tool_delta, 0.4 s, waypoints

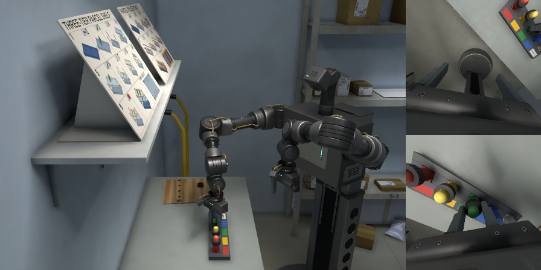R 50 984 1382, 0 100 0, -69 0 73, 37. L 316 774 1249, 0 100 0, -50 0 87, 110. Base. Camera 1060, 0 37 93, 100 1 0

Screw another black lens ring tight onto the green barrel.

R501501500501500609494 L499499500 B500500499
